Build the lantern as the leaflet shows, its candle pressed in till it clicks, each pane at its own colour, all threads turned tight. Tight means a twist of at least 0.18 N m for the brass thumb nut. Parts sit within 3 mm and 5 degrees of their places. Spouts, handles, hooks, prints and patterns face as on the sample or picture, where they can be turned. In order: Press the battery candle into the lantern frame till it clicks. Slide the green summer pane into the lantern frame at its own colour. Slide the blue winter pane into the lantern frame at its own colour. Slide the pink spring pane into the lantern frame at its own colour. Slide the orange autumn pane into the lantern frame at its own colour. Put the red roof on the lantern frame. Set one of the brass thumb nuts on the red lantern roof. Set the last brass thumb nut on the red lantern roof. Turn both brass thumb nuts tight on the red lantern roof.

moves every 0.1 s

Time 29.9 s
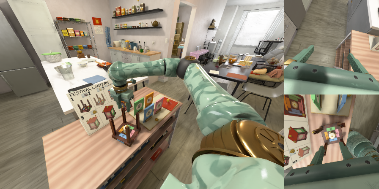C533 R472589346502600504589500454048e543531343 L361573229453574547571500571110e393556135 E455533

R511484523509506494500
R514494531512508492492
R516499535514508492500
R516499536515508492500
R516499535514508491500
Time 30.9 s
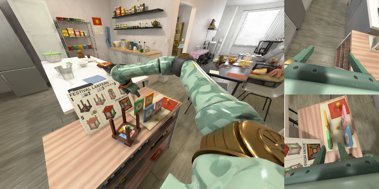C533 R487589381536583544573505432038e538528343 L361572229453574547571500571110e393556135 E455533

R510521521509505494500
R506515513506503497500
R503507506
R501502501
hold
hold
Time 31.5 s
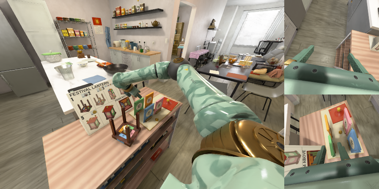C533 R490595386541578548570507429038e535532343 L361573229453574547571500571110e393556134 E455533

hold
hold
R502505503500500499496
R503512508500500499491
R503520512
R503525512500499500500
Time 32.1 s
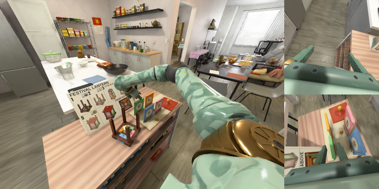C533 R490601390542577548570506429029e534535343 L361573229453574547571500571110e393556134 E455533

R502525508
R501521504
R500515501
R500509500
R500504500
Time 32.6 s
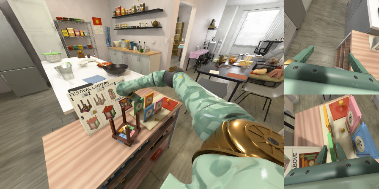C533 R491610392541577548571506430029e532541344 L361573229453574547571500571110e393556134 E455533

hold
hold
hold
R500499500500500500480
Re497497500
hold
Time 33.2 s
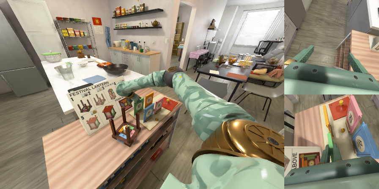C533 R491610392541577548571506430012e532541344 L361573229453574547571500571110e393556134 E455533

R501499499
R501499499500500500497
hold
hold
hold
R500495499
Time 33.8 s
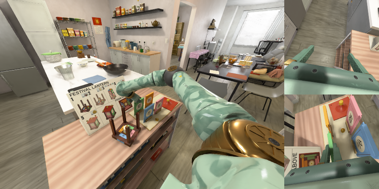C533 R491610392541577548571506430012e532540344 L361572229453574547571500571110e393556134 E455533

R501488499
R501476499
R502466498
R502457497500499500500
R501453496500497500500
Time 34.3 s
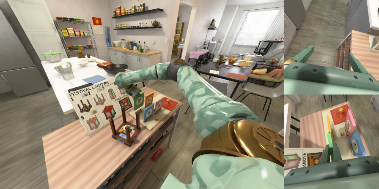C533 R491594391540577549572506431012e535534343 L361572229453574547571500571110e393556134 E455533

R500452495500494500500
R500454494499491499500
R499457492500487499500
R497459490500484499500
R497464489500482499500
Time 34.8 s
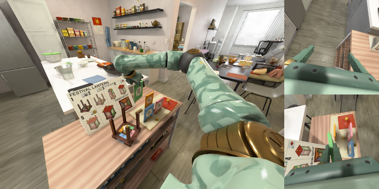C533 R491572387531577556584505446012e544524341 L361572229453574547571500571110e393556134 E455533

R496470489500481499500
R496478490500481499500
R496485489500481500500e519499497
R496493489500481500500
R496497488500481499500
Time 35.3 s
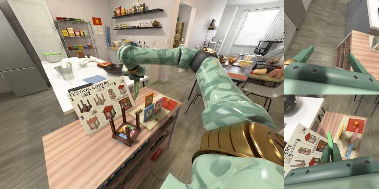C533 R488562381508577563598504482012e555523340 L361573229453574547571500571110e393556135 E455533

R496500488500481499500
R496499488500481500500
R497499488500481500500
R497500488500481499500
R496500487500481499500
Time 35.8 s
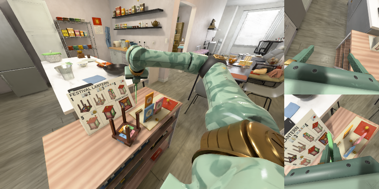C533 R486562374487577563598503518012e564529339 L361573229453574547571500571110e393556134 E455533

R495499487500481499500
R496500487500481500500
R496500487500481500500
R497499486500481499500
R497499486500481499500
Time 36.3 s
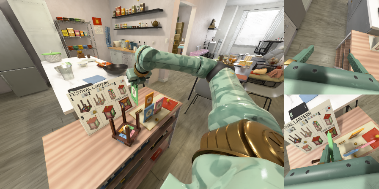C533 R484562367467577555586501551012e572533337 L361573229453574547571500571110e393556134 E455533

R496500486500481500500
R496500486500481500500
R497499486500481499500
R497500485500481499500
R497500485500482500500
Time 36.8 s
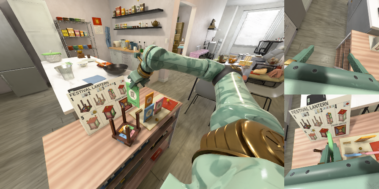C533 R482562360452577542566500575012e578536334 L361573229453574547571500571110e393556134 E455533

R498499487500483500500
R498499489500485500500
R498499491500488500500
R499500494500492500500
R500500496500496500500
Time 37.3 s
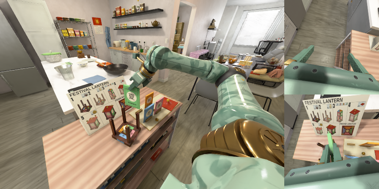C533 R481562355444577529545500589012e581538332 L361573229453574547571500571110e393556134 E455533

R500500498500498500500
hold
hold
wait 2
R499500501
R496501502
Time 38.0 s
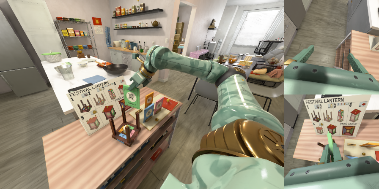C533 R481562355443577528544500590012e581538332 L361573229453574547571500571110e393556134 E455533

R493504504
R490507505
R492509505
R495511503
R498512501
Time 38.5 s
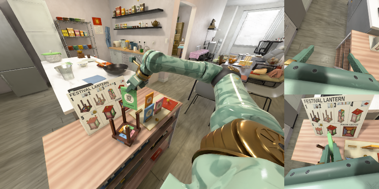C533 R476567357443578528544500590012e578538334 L361573229453574547571500571110e393556134 E455533

R500513500
R501514500
R500516499
R500520499
R501526500
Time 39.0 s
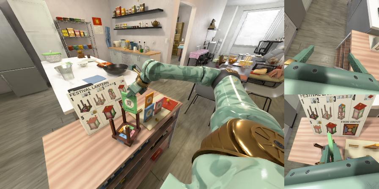C533 R476576357443577528544500590012e579540334 L361573229453574547571500571110e393556134 E455533

R501531500e502503500
R501535500
R500537500
R501538500
R501535500
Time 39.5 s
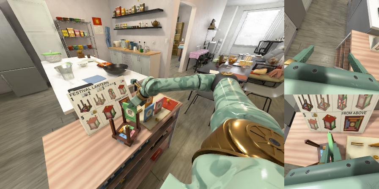C533 R476596357443577528544501590012e579543334 L361572229453574547571500571110e393556134 E455533

R501530500
R501524500
R501517500
R501510500
R500505500
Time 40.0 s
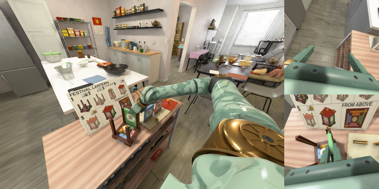C533 R476606357443577528544501590012e578546335 L361572229453574547571500571110e393556134 E455533

R500502500
hold
hold
R501501500500500499519
hold
hold
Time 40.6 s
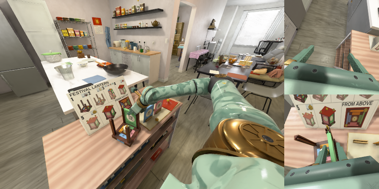C533 R476606357444578528544500590031e577546335 L361572229453574547571500571110e393556134 E455533

R500499500
hold
hold
hold
R500495500
R500489499
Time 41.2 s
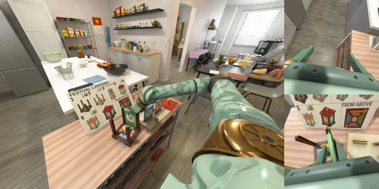C533 R476605357444578528544500590031e577546335 L361572229453574547571500571110e393556134 E455533

R500478499
R500469500
R500466500
R500467500
R500475499
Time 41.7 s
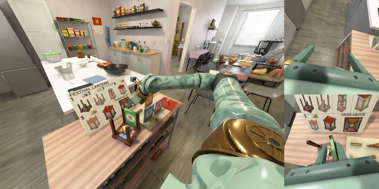C533 R476589357444578528544500590031e579543334 L361572229453574547571500571110e393556134 E455533

R500484499
R500492500
hold
hold
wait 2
B499497496
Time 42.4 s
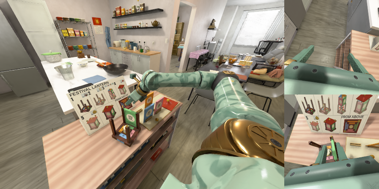C533 R476587357444578528544500590031e579542334 L361572229453574547571500571110e393556134 E455533

B496489486
B492478472
B489469461
B487465456
B488467459
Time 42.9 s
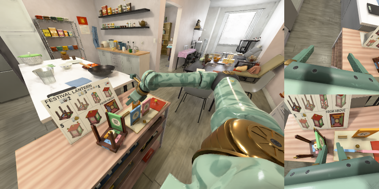C533 R476587357444578528544500590031e579542334 L361572228453574547571500571110e392556134 E455533

B490474468
R498499498500500500500 B494485481
hold
hold
hold
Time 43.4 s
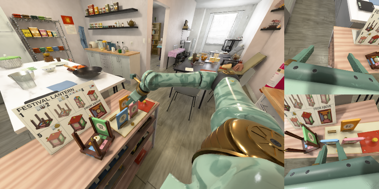C533 R476587357444578528544500590031e579542334 L361572229453574547571500571110e393556135 E455533

hold
hold
hold
hold
R499500500500502500500
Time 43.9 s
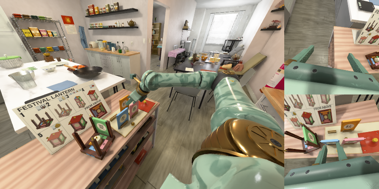C533 R476587357444578528544500590031e579542334 L361572229453574547571500571110e393556134 E455533

R499500500500504500500
R498501500500508500500
R496501500500512501500
R495502500500516501500
R496503500500518500500
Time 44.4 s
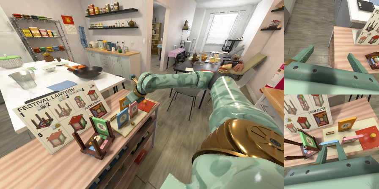C533 R474587357449577537560501580031e575542336 L361572229453574547571500571110e393556134 E455533

R495503500500518500500
R495502500500518501504
R495502500500519501500
R495502500500519501504
R495502500500519501500
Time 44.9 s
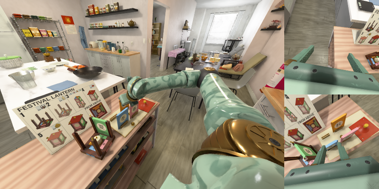C533 R472589358463577552583502556037e563541341 L361572229453574547571500571110e393556134 E455533

R496501500500519500500
R496499500500518500500
R496499499500518501500e471489504
R496498499500519501500
R496497498500519501500
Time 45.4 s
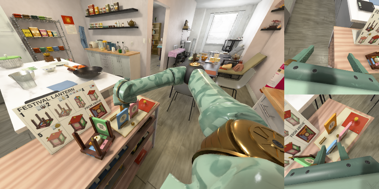C533 R470589358482577561597503525037e549536343 L361572229453574547571500571110e393556134 E455533

R496497498500518501500
R496497498500518500500
R496497498500519500500
R496497498500519501500
R496498498500519501500
